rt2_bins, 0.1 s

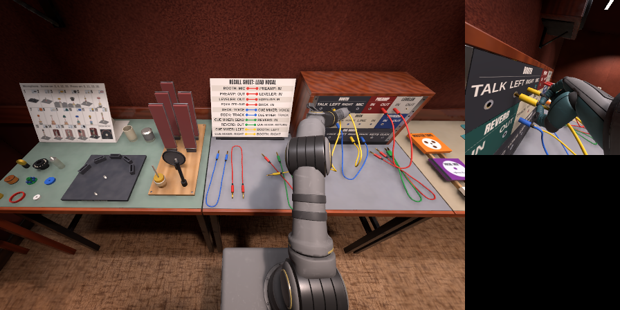R 666 -301 221, 60 -38 -71, 2 -87 49, 0, tips 15 31 91, 16 43 91, 6 37 53. Base. Head 0 49. Camera 18 158 709, 66 0 -75, 0 -100 0

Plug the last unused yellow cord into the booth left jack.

0 130 128 128 128 128 128 255 128 128 128 128 128 128 128 128 128 128 128 128 128 128
